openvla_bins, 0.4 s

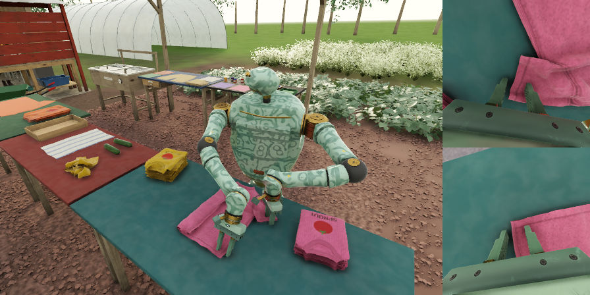R 9 393 888, -25 96 11, -81 -27 52, 35. L 215 315 1029, 1 88 48, -20 -47 86, 37. Base. Camera 786, -2 -88 -48

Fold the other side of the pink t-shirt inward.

125 127 130 128 128 128 59 128 126 131 129 128 128 62 128 128 128
